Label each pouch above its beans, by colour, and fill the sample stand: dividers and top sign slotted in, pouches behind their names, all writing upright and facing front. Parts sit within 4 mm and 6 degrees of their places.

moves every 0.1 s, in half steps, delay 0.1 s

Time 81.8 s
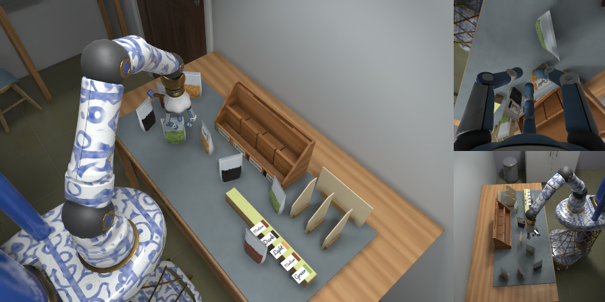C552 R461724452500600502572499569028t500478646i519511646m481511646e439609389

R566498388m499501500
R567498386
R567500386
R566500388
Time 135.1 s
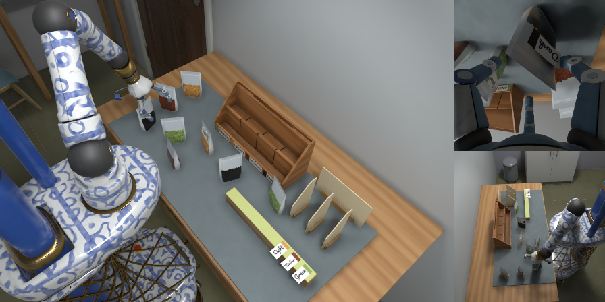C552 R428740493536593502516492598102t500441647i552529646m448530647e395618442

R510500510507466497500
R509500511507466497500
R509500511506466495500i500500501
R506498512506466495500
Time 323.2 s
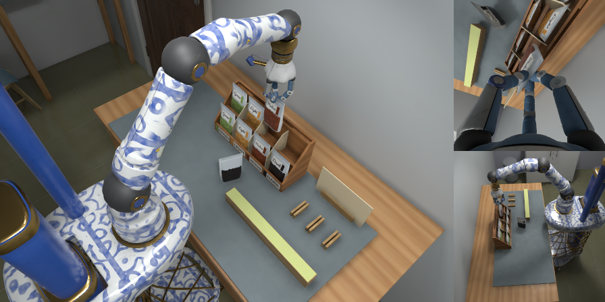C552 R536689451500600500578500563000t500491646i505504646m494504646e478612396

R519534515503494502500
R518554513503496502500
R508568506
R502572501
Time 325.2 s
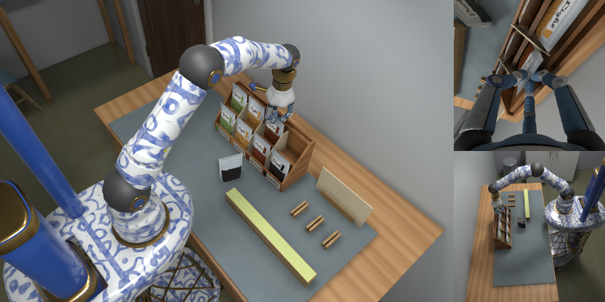C552 R539715454499600502576500565007t500487647i508506646m491506646e485621402

R501478498i512506500m489506500
R500458497500502500500
R497458498500512500500t500497500
R492470494500524500500
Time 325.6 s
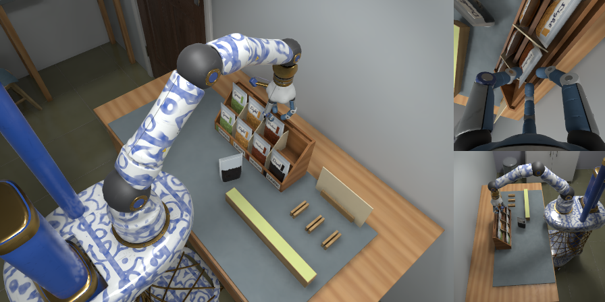C552 R539708454499600502579500562029t500477646i519512646m481511646e483618400

R482482487500540500500
R472490481498552499500
R462498474497558500500
R457508470499562502500
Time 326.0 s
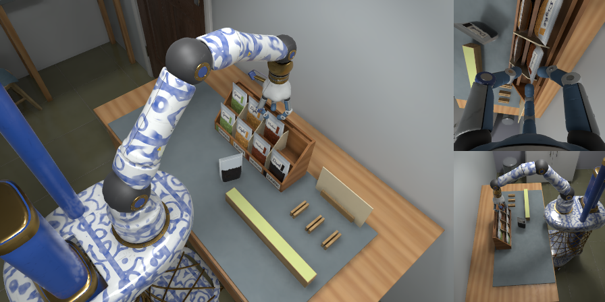C552 R533706450500600501595500530031t500476646i520512646m480512646e477613399

R457516467499562502500
R456524469499560502500
R457528470500560500500
R459530469500562500500
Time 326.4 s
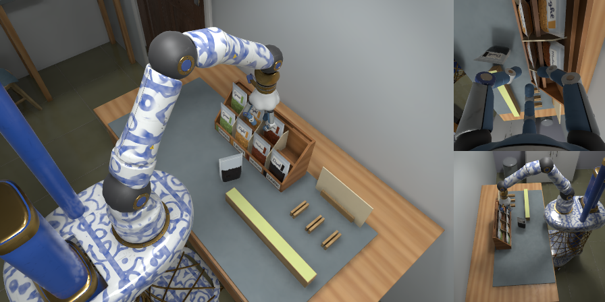C552 R524711443500600501599500484031t500476646i520512646m480512646e470608396

R457532467499562502500
R456532469499560502500
R457532470499560502500
R457530470499560502500
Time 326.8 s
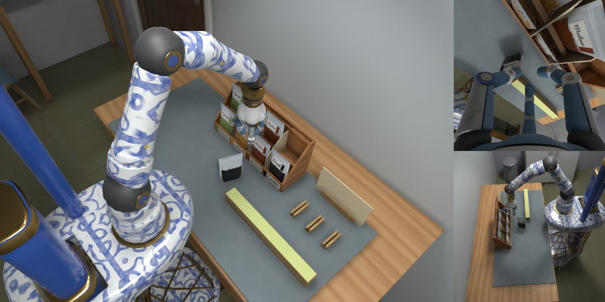C552 R516718437500600501584501446031t500476646i520512646m480512646e466606396

R457532470499560502500
R457532470500558500500
R461528473500554500500
R467524477499546502500
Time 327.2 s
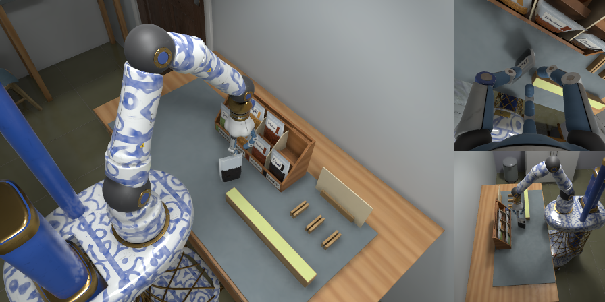C552 R505725429499600501548501412031t500476646i520512646m480512646e460604395

R475518483497534500500
R485510490498522499500
R493504495500510500500
hold
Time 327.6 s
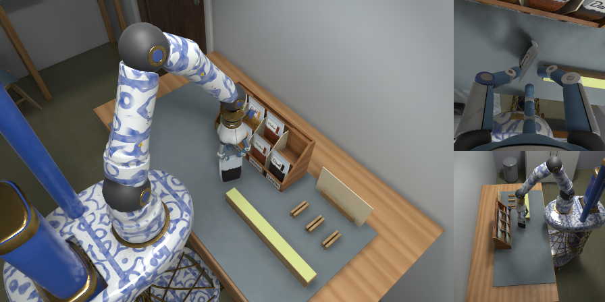C552 R501728427500600501531501405031t500476646i520512646m480512646e458604396

hold
hold
hold
R500516500t500504500i496497500m504498500
R499532502500498500500
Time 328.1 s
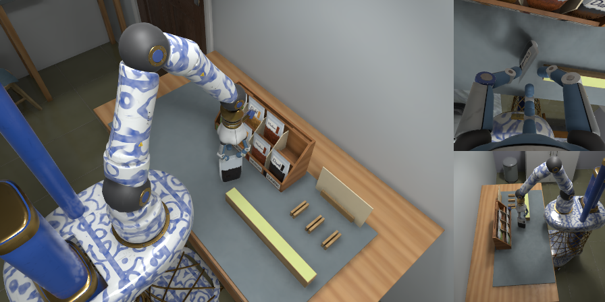C552 R502728427499600501531501405031t500476646i520512646m480512646e459605396

R499536502t500504500m504498500
R499530502t500504500i496498500m504497500
R499516502t500504500i496498500m504497500
R500506500t500504500i496498500m504497500
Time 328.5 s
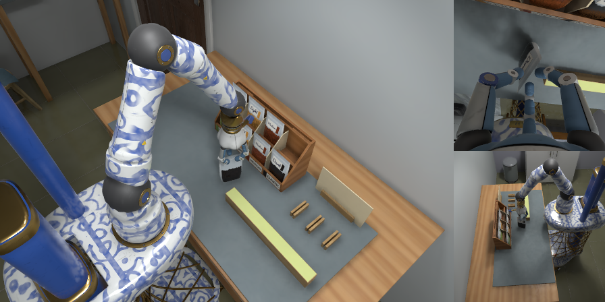C552 R501736427499600500532501405020t500482646i516509646m485509647e462607400

Rt500504500i496497500m504497500
Rt500504500i496497500m504498500
Rt500504500i496497500m504498500
Rt500504500i496498500m505498500
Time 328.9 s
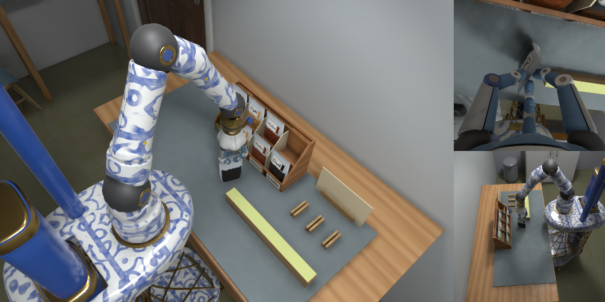C552 R501736427499600501532501405010t500487646i511506647m489506647e462607400

Rt500504500i495498500m505497500
Rt500501500i495498500m505497500
Ri499499499m502499499
Rt500505497i495496496m506496496
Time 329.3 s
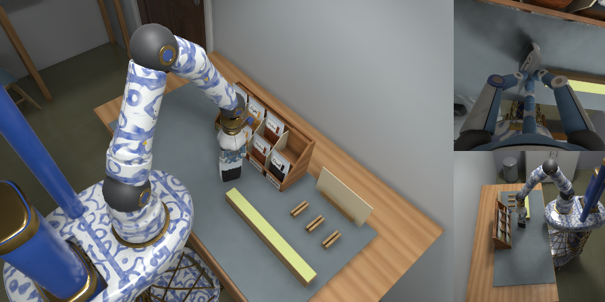C552 R501736427499600501532501405003t500489647i507505647m493505648e462607400

Rt500510495i490494492m510494492
Rt500512494i487492491m513492491
hold
Rt500510495
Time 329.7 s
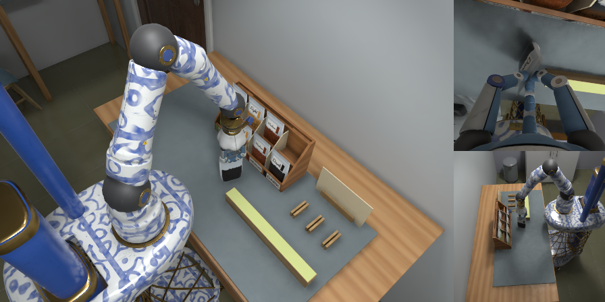C552 R501736427499600501532501405000t500490646i506504645m494504646e462607400

R500496500
R500482500500496500500
R503466500500490500500
R510458500500476500500
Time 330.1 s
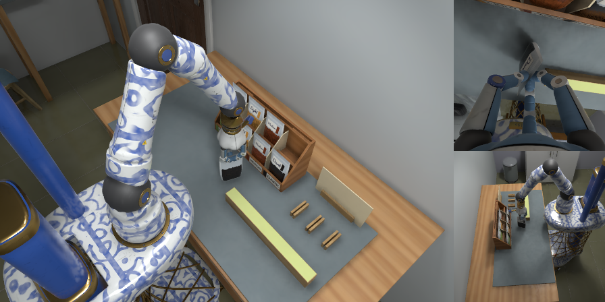C552 R501734427499600501533501406000t500491646i506504645m494504646e461607399

R519454501500460500500
R529450501500450500500
R537448499499444502500
R542446500499444502500
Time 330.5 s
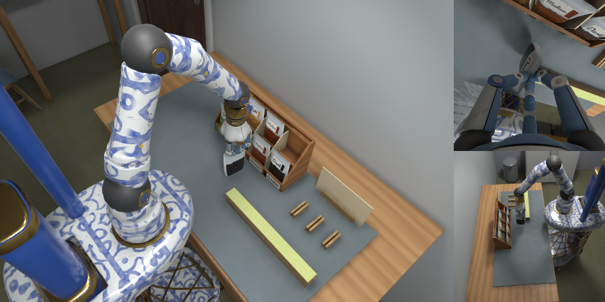C552 R506723427499600501562501421000t500491646i506504645m494504646e461603392

R546446500500444500500
R546446500502444501500
R546448500500444503500
R546448500499444502500
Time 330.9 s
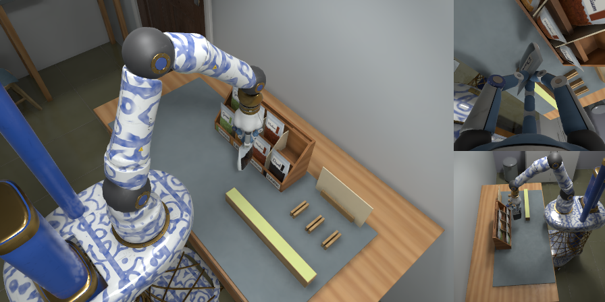C552 R516711427498600501589502454000t500491646i506504645m494504646e463602388

R544450499499444502500
R544452499500444503500
R549456500500444503500
R553460505500444500500
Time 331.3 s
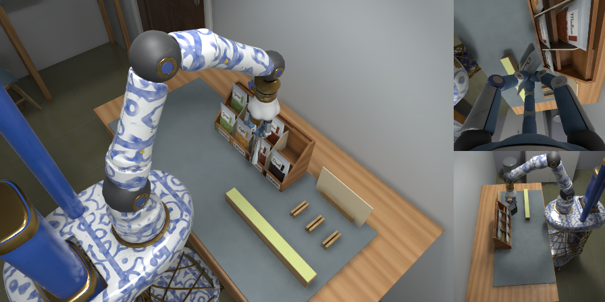C552 R526700427497600499600503495000t500491646i506504645m494504646e467603387

R558464508500442500500
R564470513501442498500
R569476516502446497500
R563480517503450495500
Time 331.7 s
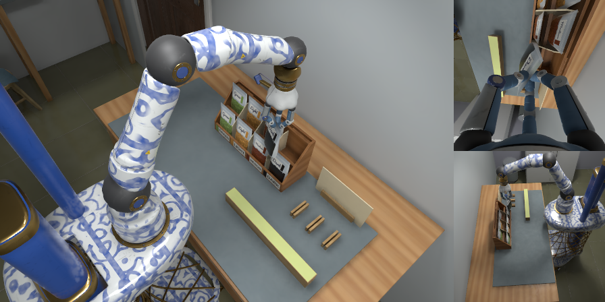C552 R537693429497600498595503532000t500491646i506504645m494504646e473607389

R553484515502458497500
R538488512502470497500
R524494507501484498500
R510496502501492498500
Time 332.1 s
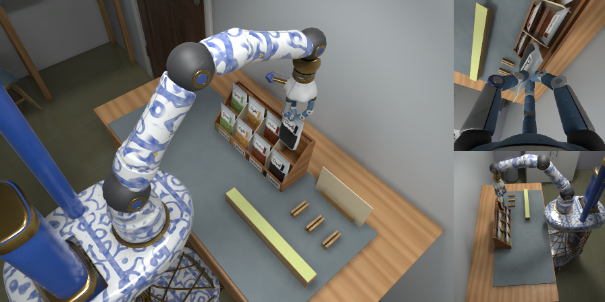C552 R549690433500600500580500560000t500491646i506504645m494504646e481612391

hold
hold
hold
hold
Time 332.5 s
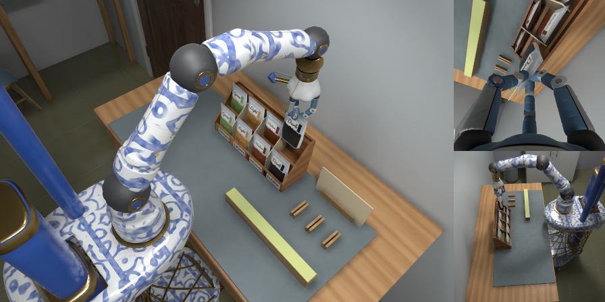C552 R551689433500600500577500563000t500491646i506504645m494504646e482613391

R509516509500500497500
R519534515
R517554514500500497500
R507568507
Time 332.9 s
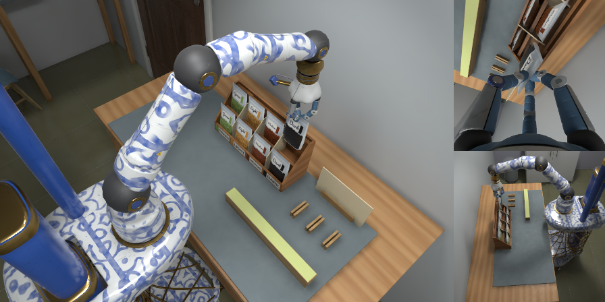C552 R553694435501600500577499563000t500491646i506504645m494504646e484615393

R500574503
R500572500
R500558500
R500540500
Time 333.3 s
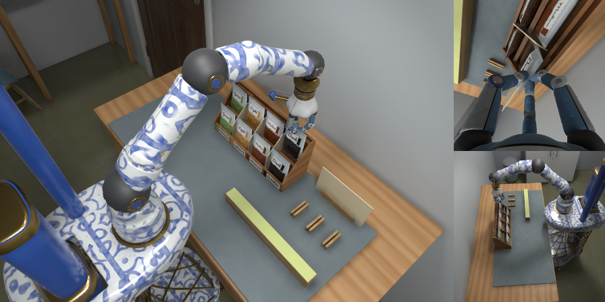C552 R554710436502600500577499563000t500491646i506504645m494504646e487618395

R500526500
R500520500
hold
R498502499
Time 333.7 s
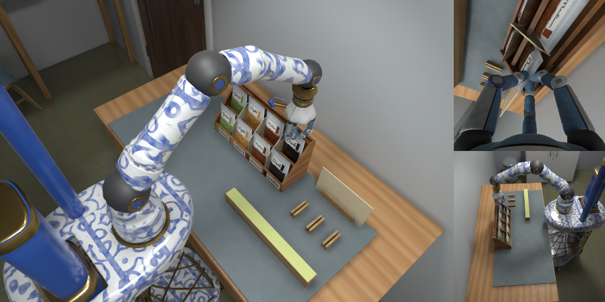C552 R554716436502600500577498563000t500491646i506504645m494504646e489620396

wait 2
Rt500507496i491494494m509494494
R500498500t500502499i497498498m503498498
Rt500499500i501500500m499500500
Rt500499500i501501500m499501500
Rt500498500i502501500m498501500
Rt500498500i502501500m498501500
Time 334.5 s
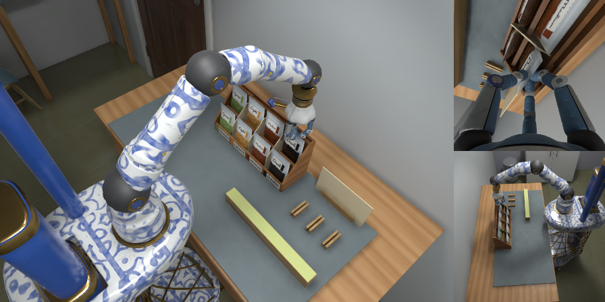C552 R554715436502600500577498563004t500488646i508505646m493505646e489620396

Rt500494500i505503500m494503500
R500496500t500489500i511506500m488506500
R500478500
R499458502i508504501
R491456513
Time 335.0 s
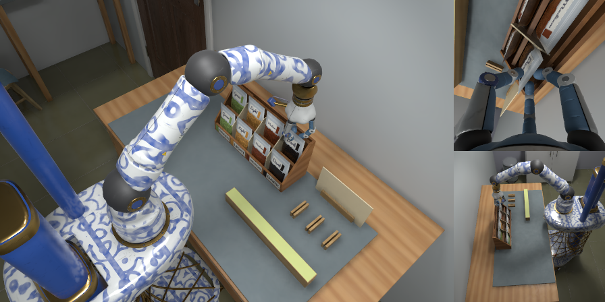C552 R554714436502600500577498563023t500479646i516510646m484510646e488620396

R479466530499500502500i502501501
R460478557
R442488579500502503500
R428492596i501500500
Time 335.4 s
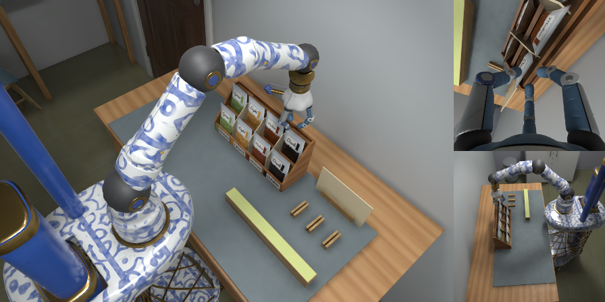C552 R547706445501600500578499563030t500477646i520512647m480511646e484618400

R422496602
R424504595
R432510584502502501500
R450510561
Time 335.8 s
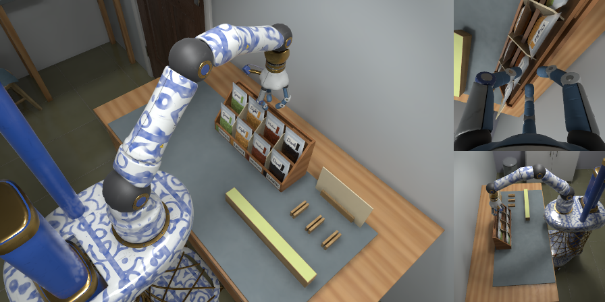C552 R532705464501600499578500562030t500477646i520512647m480511646e479620407

R468510539
R485506519
hold
hold
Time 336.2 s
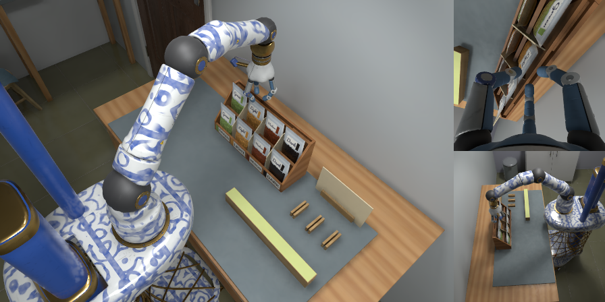C552 R524707473500600500579500562030t500477646i520512647m480511646e476622412

hold
hold
R500516497499500502500t500502500i497499500m501499500
R501530496t500504500i496498500m503498500
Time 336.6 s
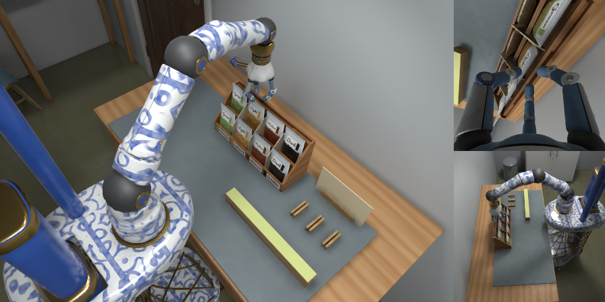C552 R525707473500600500579500562030t500477646i520512647m480511646e476622411

R500536497500500503500i496498500
R498530496t500504500i496497500m504498500
R498518499500500500500t500504500i496497500m504498500
Rt500504500i496497500
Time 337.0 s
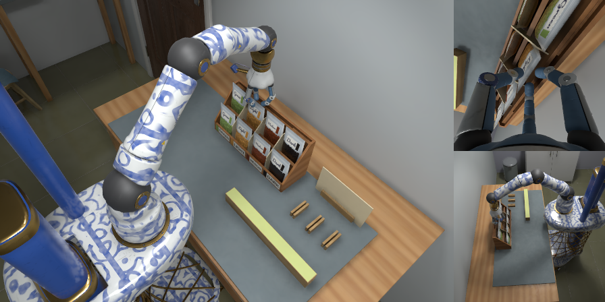C552 R524714472499600500579501562022t500481646i516510647m483510646e478624412

R500500500t500504500i495497500m504498500
Rt500504500i495498500m504498500
Rt500504500i495498499m504498500
Rt500504500i495497499m504498500
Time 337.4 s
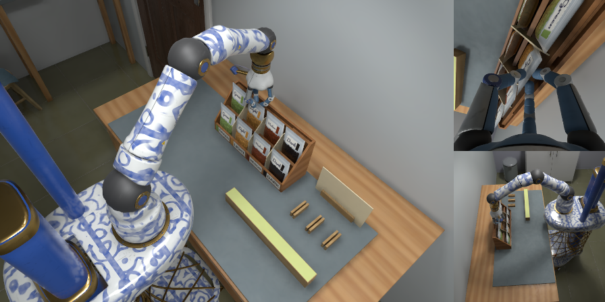C552 R524715472499600500579501562011t500486646i511506647m488507646e478624413

Rt500504500i495497500m504498500
Rt500504500m504497500
Rt500499500i501500500m504497500
Rm504497500
